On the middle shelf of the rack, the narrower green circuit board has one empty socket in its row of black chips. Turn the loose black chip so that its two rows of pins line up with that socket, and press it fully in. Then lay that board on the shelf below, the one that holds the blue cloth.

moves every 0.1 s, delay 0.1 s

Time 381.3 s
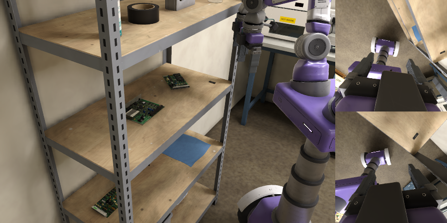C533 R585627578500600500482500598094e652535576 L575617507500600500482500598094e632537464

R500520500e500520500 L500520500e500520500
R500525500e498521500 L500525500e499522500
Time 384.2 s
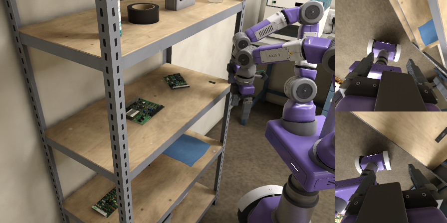C533 R584675578499600501485499599094e653584576 L575665506500600500482500598094e633586463

R494501510504516503494 L506500481
R494501511504518503500 L507500479
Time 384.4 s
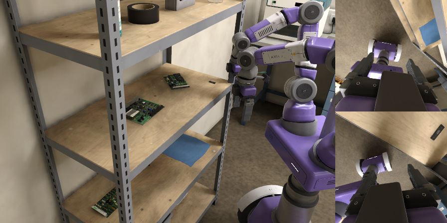C533 R583676581498600504499496600088e652584576 L576665502500600500482500598094e635585460

R494501511504518503497 L507500478
R493501511504518503500 L507501478
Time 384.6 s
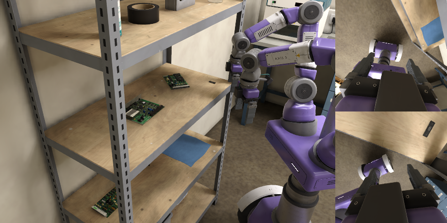C533 R582676582496600507509494599085e652584576 L578665498500600500482500598094e636585458

R493501511505518503500 L507501478
R493501511505518503500 L507500479
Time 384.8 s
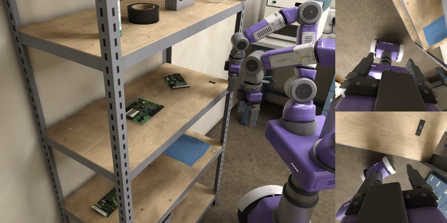C533 R581676585496599511522491597085e651584576 L579665493500600500482500598094e639584455

R494502511504518503495 L507500479
R494502511504518503500 L507500479
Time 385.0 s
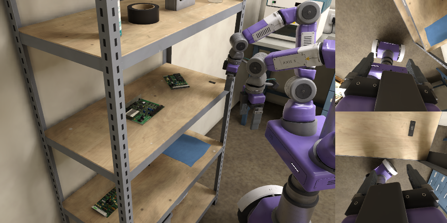C533 R579676588495599516539488591080e648584576 L581665488500600500483500598094e643584451

R494501511505518503497 L507500479
R494501511505518503500 L507500479
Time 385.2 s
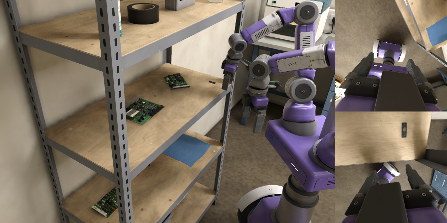C533 R578677590495598520551485585077e647584576 L582665483500600500483500598094e645583449

R494501511504518503500 L506500478
R494501511504518503500 L506500479
